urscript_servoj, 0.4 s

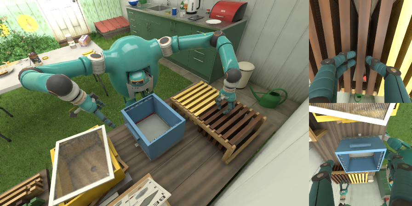R joints 107 88 -67 102 -54 90 30, 451 -249 1059, -9 36 -93, -97 -22 1, 126, tips 0 -75 146, 12 74 146, -12 74 146. L joints 100 84 -88 90 -81 72 -139, 537 394 876, 6 0 -100, -97 -24 -6, 23, tips 0 21 145, 12 -20 146, -12 -20 147. Torso joints 426. Base. Camera 933 -159 1528, -68 21 -70, 37 93 -8
servoj([1.8649, 1.5381, -1.1625, 1.7790, -0.9457, 1.5665, 0.5185]) # right
rq_move(0) # right
set_thumb([0.000, -0.075, 0.146]) # right
set_index([0.012, 0.074, 0.146]) # right
set_middle([-0.012, 0.074, 0.146]) # right
servoj([1.7462, 1.4633, -1.5402, 1.5754, -1.4158, 1.2569, -2.4210]) # left
rq_move(208) # left
set_thumb([0.000, 0.021, 0.145]) # left
set_index([0.012, -0.020, 0.146]) # left
set_middle([-0.012, -0.020, 0.147]) # left
set_torso([0.426])
set_base([0.000, 0.000, 0.0000])

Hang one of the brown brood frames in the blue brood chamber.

servoj([1.8654, 1.5373, -1.1626, 1.7783, -0.9458, 1.5669, 0.5186]) # right
set_index([0.012, 0.074, 0.147]) # right
servoj([1.7266, 1.4557, -1.5439, 1.5771, -1.4260, 1.2336, -2.4143]) # left
rq_move(194) # left
set_thumb([0.000, 0.023, 0.145]) # left
set_index([0.012, -0.022, 0.146]) # left
set_middle([-0.012, -0.022, 0.147]) # left
set_base([0.000, 0.000, 0.0001])
